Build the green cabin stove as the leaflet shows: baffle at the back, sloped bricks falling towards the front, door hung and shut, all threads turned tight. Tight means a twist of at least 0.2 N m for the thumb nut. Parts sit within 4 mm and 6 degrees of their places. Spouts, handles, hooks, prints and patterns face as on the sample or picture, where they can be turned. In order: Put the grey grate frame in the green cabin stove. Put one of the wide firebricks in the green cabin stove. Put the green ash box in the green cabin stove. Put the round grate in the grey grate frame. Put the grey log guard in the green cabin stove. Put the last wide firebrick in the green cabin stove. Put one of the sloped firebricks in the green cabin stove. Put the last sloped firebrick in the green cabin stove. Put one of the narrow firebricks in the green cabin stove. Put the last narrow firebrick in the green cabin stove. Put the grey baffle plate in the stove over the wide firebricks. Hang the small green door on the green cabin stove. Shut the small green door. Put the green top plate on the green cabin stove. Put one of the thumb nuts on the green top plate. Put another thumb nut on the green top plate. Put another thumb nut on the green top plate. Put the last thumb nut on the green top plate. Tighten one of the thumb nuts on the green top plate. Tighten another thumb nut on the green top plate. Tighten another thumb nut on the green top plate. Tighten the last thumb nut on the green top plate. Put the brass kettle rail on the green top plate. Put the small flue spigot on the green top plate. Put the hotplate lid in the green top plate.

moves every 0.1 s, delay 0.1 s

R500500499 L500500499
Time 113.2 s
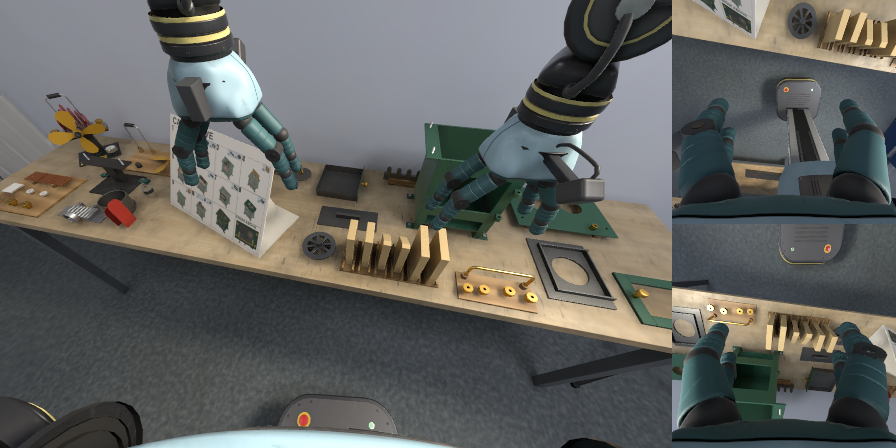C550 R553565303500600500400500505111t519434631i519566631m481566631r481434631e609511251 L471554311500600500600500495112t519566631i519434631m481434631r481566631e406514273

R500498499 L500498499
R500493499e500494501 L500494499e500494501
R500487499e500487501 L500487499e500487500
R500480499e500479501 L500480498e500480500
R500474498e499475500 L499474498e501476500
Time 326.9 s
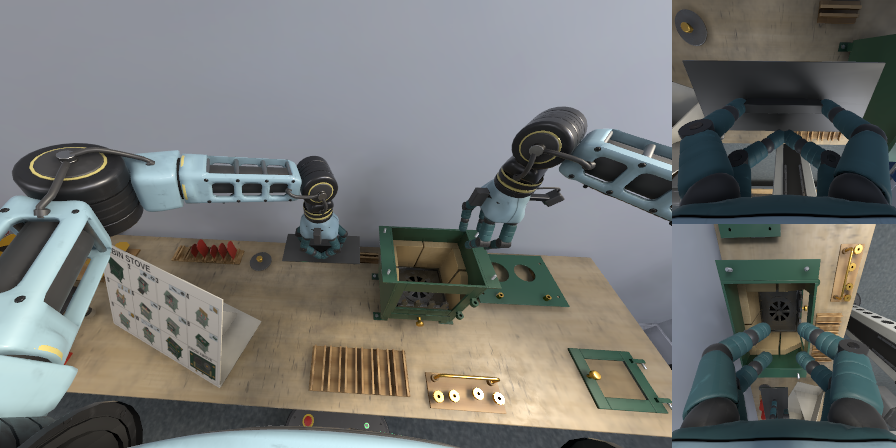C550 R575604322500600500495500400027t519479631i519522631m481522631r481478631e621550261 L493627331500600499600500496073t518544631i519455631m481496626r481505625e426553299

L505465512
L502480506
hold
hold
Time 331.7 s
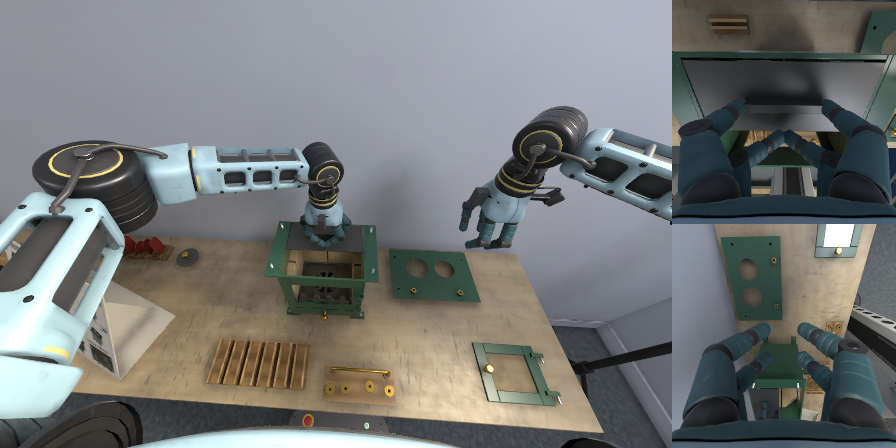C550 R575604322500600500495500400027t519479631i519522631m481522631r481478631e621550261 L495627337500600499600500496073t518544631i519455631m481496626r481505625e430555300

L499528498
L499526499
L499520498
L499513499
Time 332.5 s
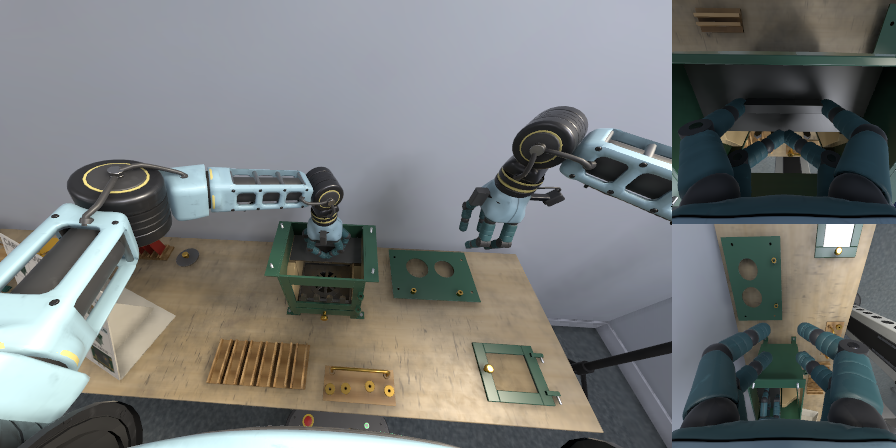C550 R575604322500600500495500400027t519479631i519522631m481522631r481478631e621550261 L495641337500600500600500496073t518544631i519455631m481496626r481505625e432561300

hold
L499498499
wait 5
Lm500524483r500475482
Lm500523483r500476482
L499499498t500475497i500539492m500516489r500483489
Lt500493500i500512500m500503497r500497497
Lt500501500i500499500m500495500r500505500
Lt500504500i500497500m500493500r500507500
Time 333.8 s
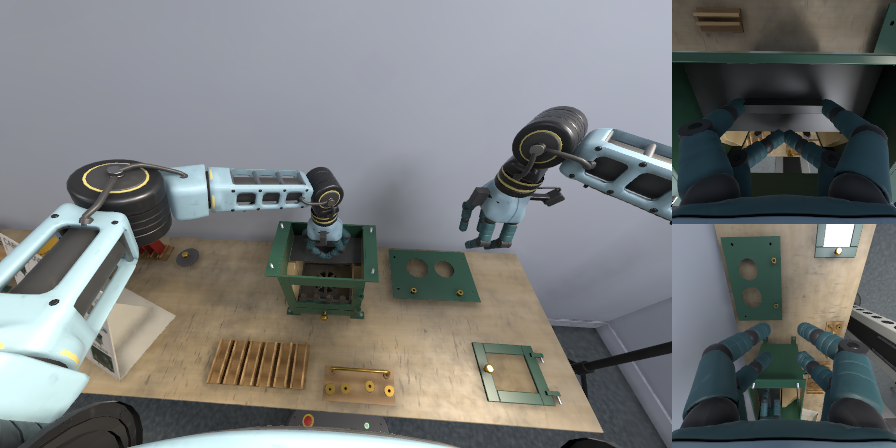C550 R575604322500600500495500400027t519479631i519522631m481522631r481478631e621550261 L495641336500600500600500495075t518544631i519453631m481495625r481507625e432561300

Lt500505500i500495500m500490501r500510501
Lt500517500i500483500m500465506r500535506
Lt500513500m500460506r500539506
Lt500505500i500492500m500465504r500534504
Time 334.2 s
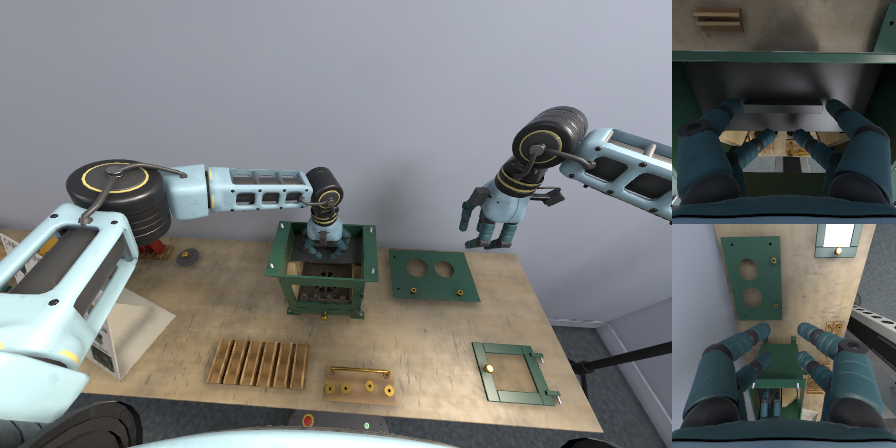C550 R575604323500600500495500400027t519479631i519522631m481522631r481478631e621550261 L495641337500600500600500495097t518556631i519443632m481475630r481526630e432561300

Lt500495500i500503500m500480500r500519500
L499500499t500493500i500509500
Li500509499
hold
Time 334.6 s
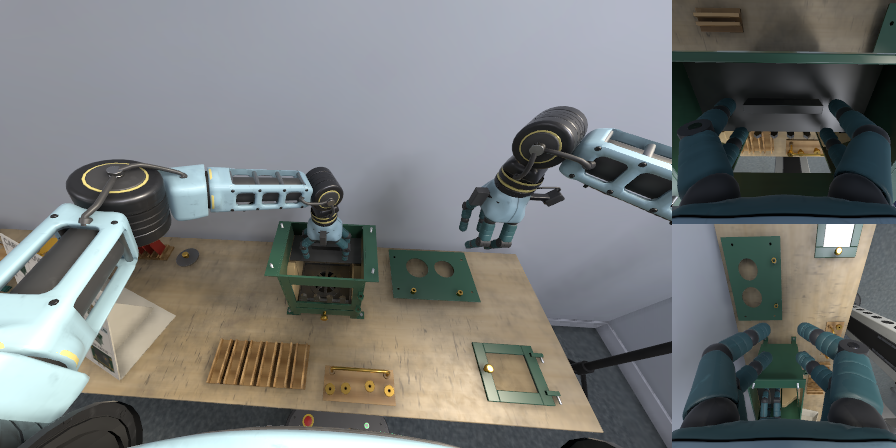C550 R575604323500600500495500400027t519479631i519522631m481522631r481478631e621550261 L495641337500600500600500495097t518554631i519442632m481449632r481551631e432561300

R499500499500498500500 L499498499i500503500
R499505499500490500500 L499492499
R498512500500480500500 L499483499
R498518500500470500500 L499470499
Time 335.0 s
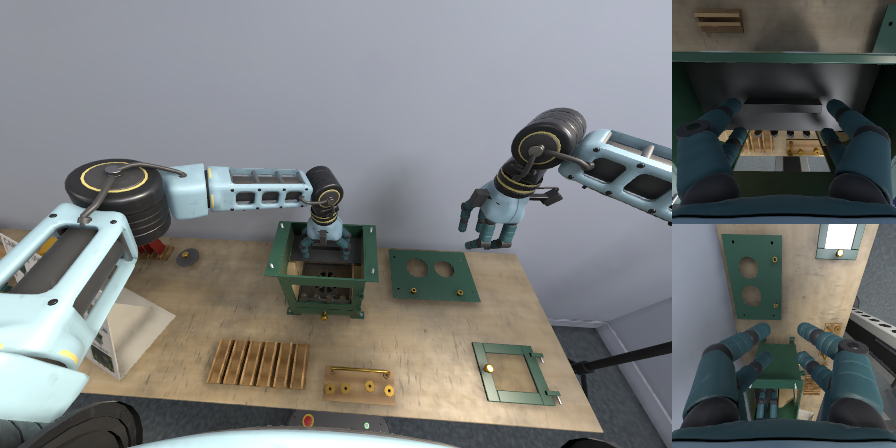C550 R575604323500600500499500400027t519479631i519522631m481522631r481478631e621550261 L495640337500600500600500495089t518552631i519447631m481448631r481552631e432561300

R498522500500463500500 L495459499500497500500
R498525500501459500500 L483452497499488500500
R498526500501457500500 L469452495499476500500
R498526501501456500500 L457462493500466500500
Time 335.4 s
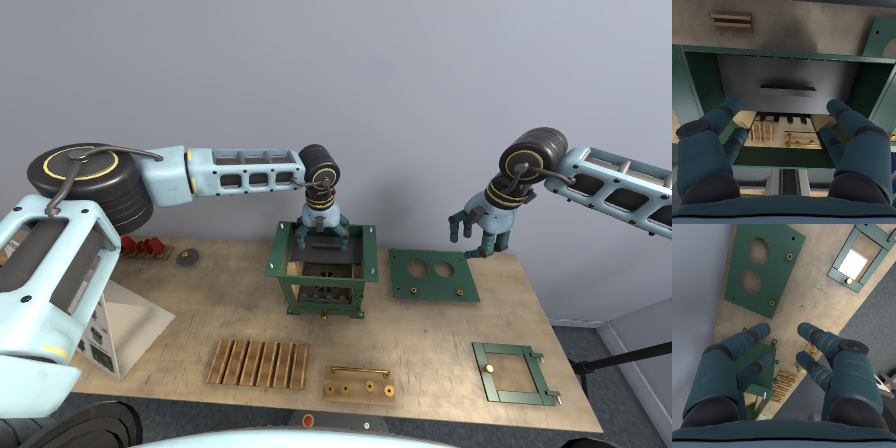C550 R574613323500600500544500410027t519479631i519522631m481522631r481478631e621552262 L492626336500600500600500503088t518552631i519448631m481448631r481552631e428555300

R497525500500456499500 L450472492500460500500
R497525501500456499500e497505507 L447479492500458500500
R498526501501456500500e496505507 L447481493499457500500
R498527501501456500500 L447482492499456500500
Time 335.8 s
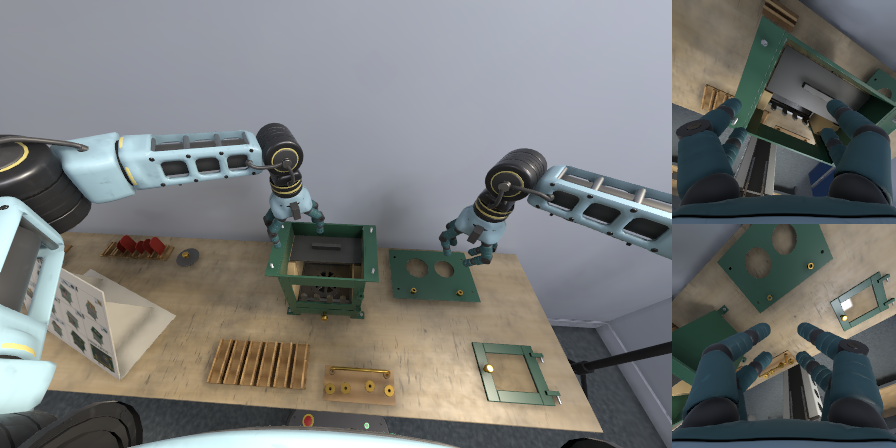C550 R574622324500600500583500445027t519479631i519522631m481522631r481478631e620555264 L476616334501600500588499547088t518552631i519448631m481448631r481552631e413549294

R499526500501456500500 L447482492499456500500
R499526500501456500500 L447482492499456501500
R499526500500456500500 L448482492499457501500e468494471
R498526500500456500500 L450483492499459501500e472496472
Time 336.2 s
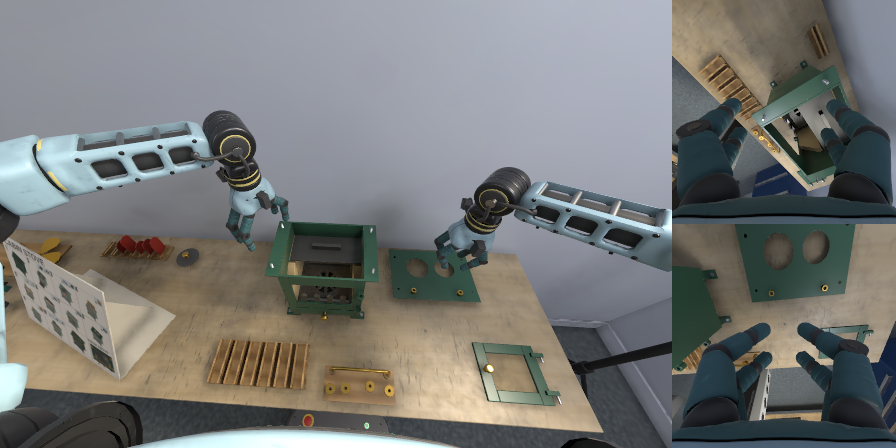C550 R574630324500600500599500488027t519479631i519522631m481522631r481478631e619558265 L460610332501600500558499581088t518552631i519448631m481448631r481552631e399547284

R498526501500456500500 L454484493499463500500e476496473
R499526501501456500500 L462488494499469500500
R499526501501456500500 L472491495500477501500
R499526501501456500500 L484495497500486501500
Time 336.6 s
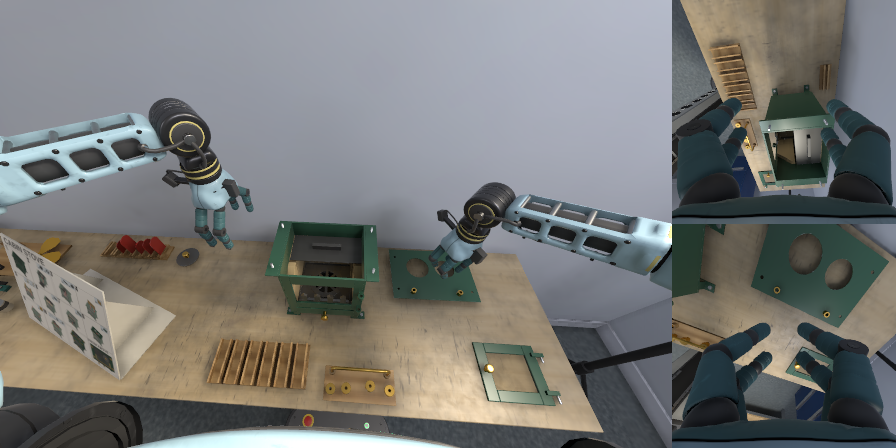C550 R573641325500600500589500545027t519479631i519522631m481522631r481478631e618561267 L443604330501600500513500599088t518552631i519448631m481448631r481552631e390546275

R499527501500457500500e493508508 L493497498
R499527501500456500500e492507509 L498499499
R499526501500457500500e492506509
R499524500501458500500
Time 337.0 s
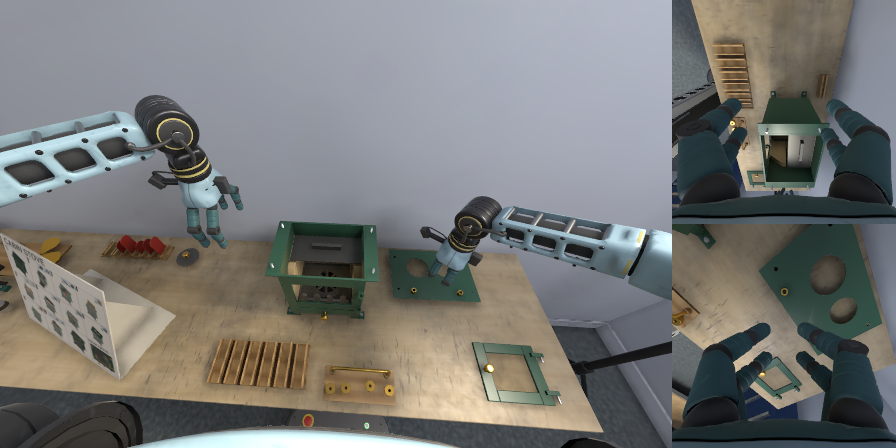C550 R573650326500600499554500584027t519479631i519522631m481522631r481478631e616564270 L440604329500600500505500600088t518552631i519448631m481448631r481552631e388546272

R499522500501462500500
R500518500501469500500
R500514499500477500500
R500508499500486500500
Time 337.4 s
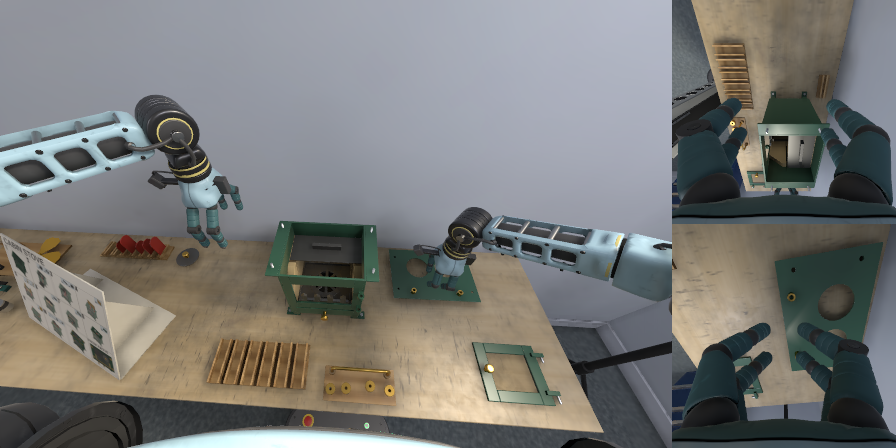C550 R572658326500600500514500599027t519479631i519522631m481522631r481478631e613566272 L440604329500600500505500600088t518552631i519448631m481448631r481552631e389546272

hold
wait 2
R500499499
hold
hold
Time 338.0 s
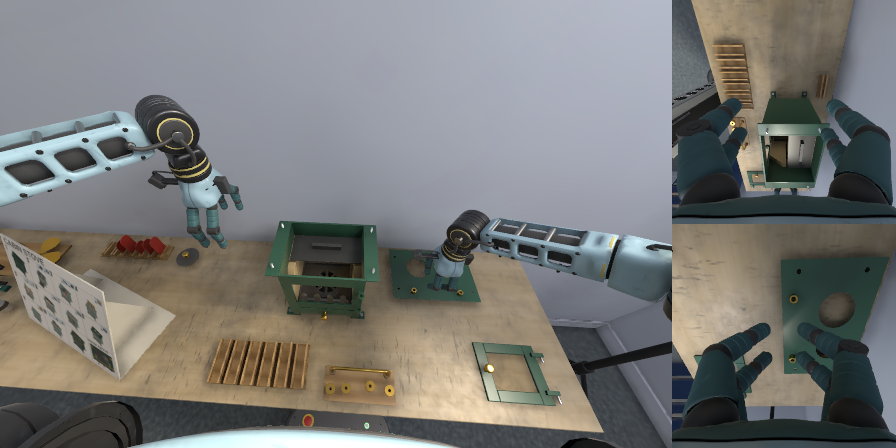C550 R572659326500600500505500600027t519479631i519522631m481522631r481478631e613567273 L440604329500600500505500600088t518552631i519448631m481448631r481552631e389546272

hold
hold
R501499499
L501499498
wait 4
B497498500
R500500499 B490492500
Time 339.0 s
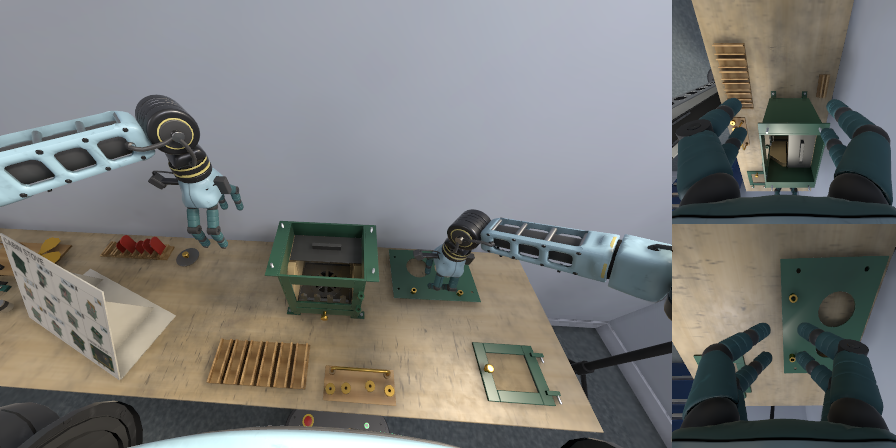C550 R573659326500600500506500600027t519479631i519522631m481522631r481478631e613567272 L441603329500600500505500600088t518552631i519448631m481448631r481552631e389546272

B481483500
L503497495 B471475500
B463468500
B458463501
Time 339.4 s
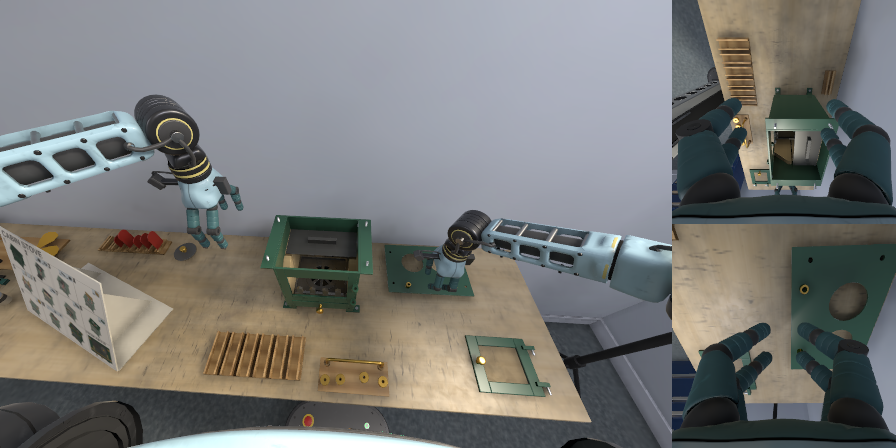C550 R574659325501600500506500600027t519479631i519522631m481522631r481478631e615566270 L441604328501600500505500600088t518552631i519448631m481448631r481552631e390545270

B454460501
B452459500
B453459500
B456461501
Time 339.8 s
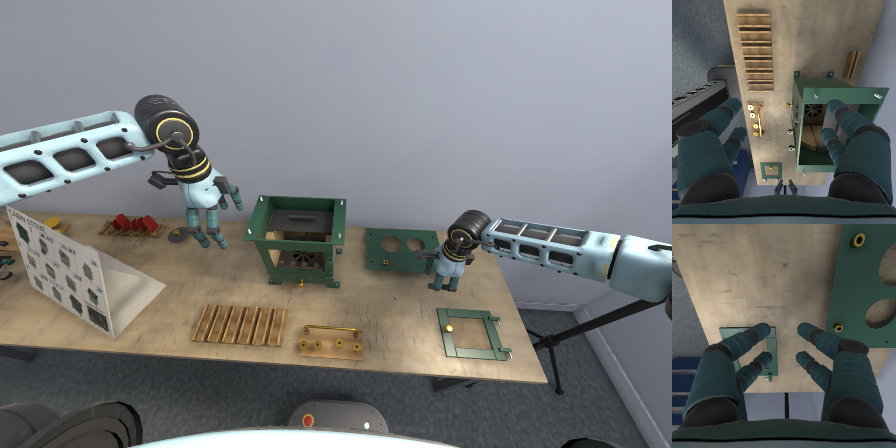C550 R573659326500600500506500600027t519479631i519522631m481522631r481478631e615567270 L440603329500600500505500600088t518552631i519448631m481448631r481552631e390546269

B460465501
B466471500
B474478500
B483485500
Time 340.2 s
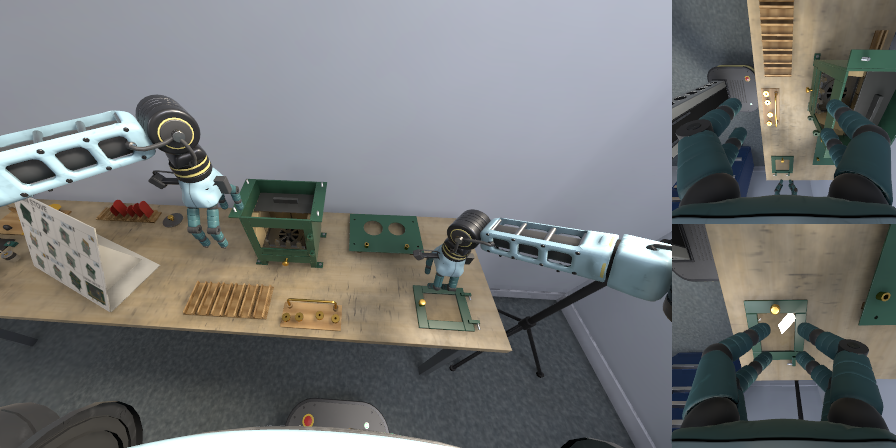C550 R572659327500600500506500600027t519479631i519522631m481522631r481478631e612567274 L440603330500600500505500600088t518552631i519448631m481448631r481552631e388546274

B492493500
hold
hold
hold
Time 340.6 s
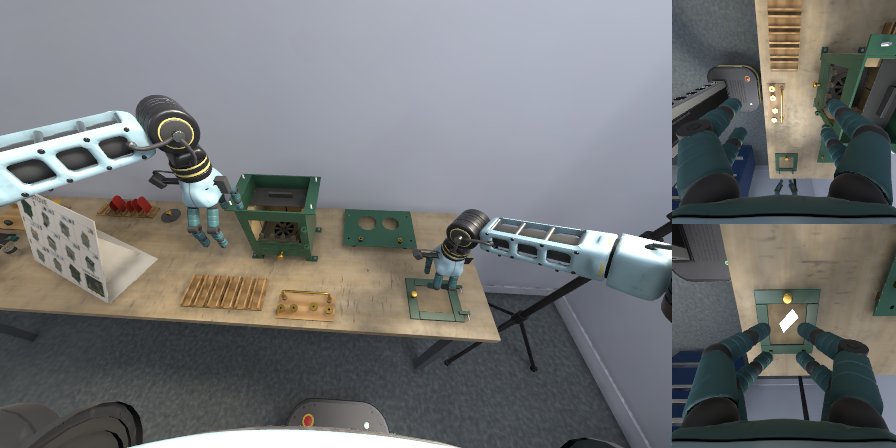C550 R572659327500600500506500600027t519479631i519522631m481522631r481478631e612567274 L440603330500600500505500600088t518552631i519448631m481448631r481552631e388546273

hold
hold
hold
hold
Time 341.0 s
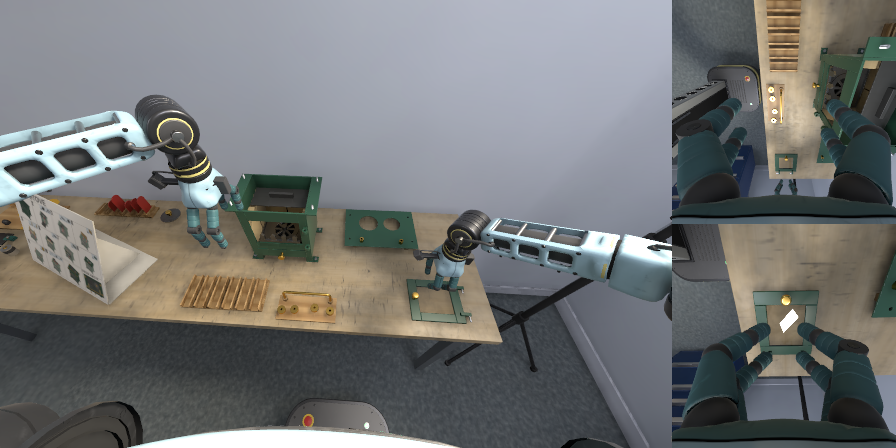C550 R573659326500600500506500600027t519479631i519522631m481522631r481478631e613567272 L441603329500600500505500600088t518552631i519448631m481448631r481552631e389546272

hold
R499515501t500496500i500503500m500503500r500497500
R498530502
R498544502t500497500i500503500
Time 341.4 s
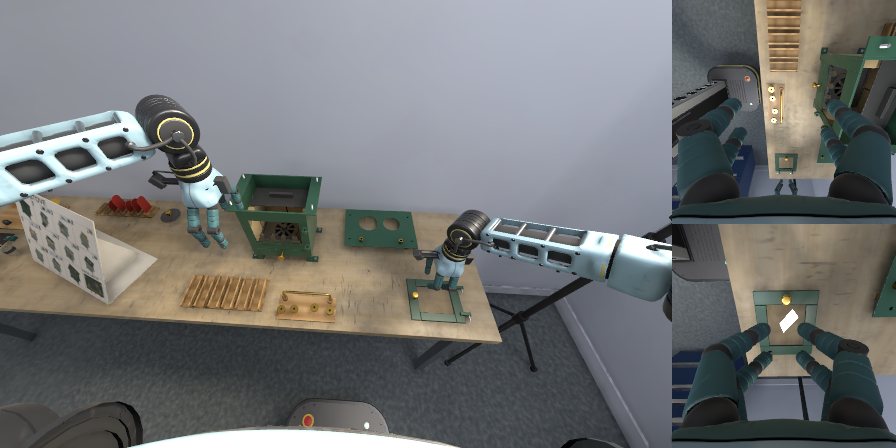C550 R573660327500600500506500600028t519478631i519522631m481522631r481478631e613567273 L441604329500600500505500600088t518552631i519448631m481448631r481552631e389546272

R498548502
R499545501
R499537500501499500500
R500522499
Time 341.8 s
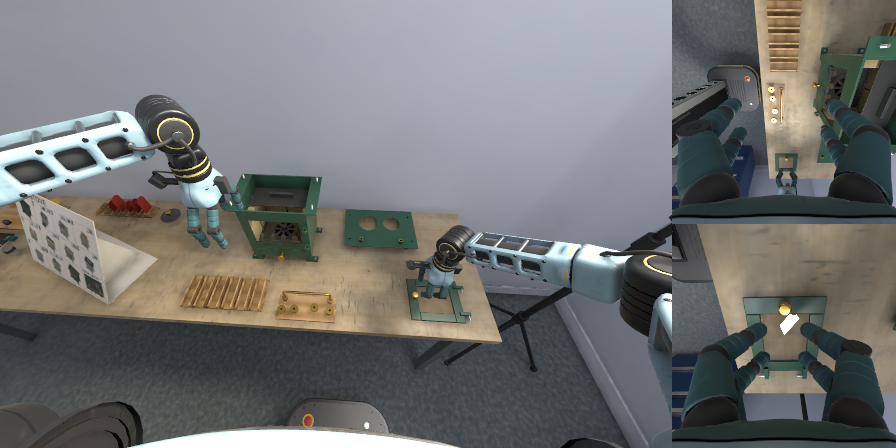C550 R572676328500600499506501600034t519475631i519525631m481525631r481475631e606575276 L441603329500600500505500600088t518552631i519448631m481448631r481552631e389546272

R500510499
hold
hold
hold
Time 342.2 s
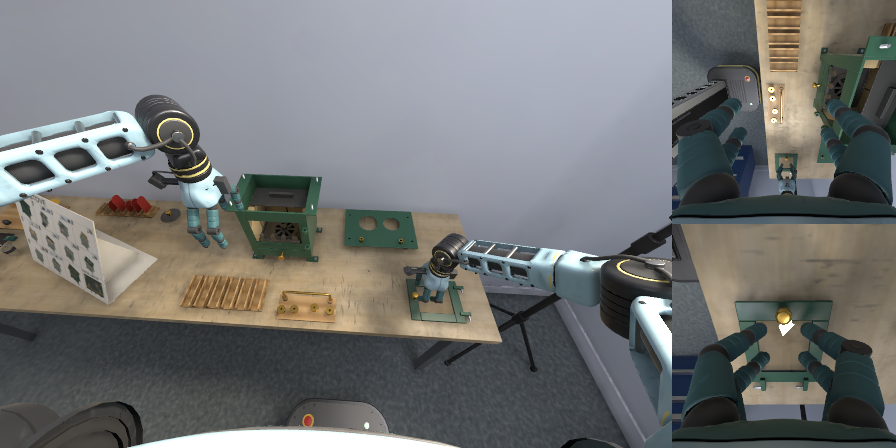C550 R572682328500600500505500600034t519475631i519525631m481525631r481475631e604579277 L441603329500600500505500600088t518552631i519448631m481448631r481552631e389546272

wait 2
R500511499
R500521499
R500526499
R500524499
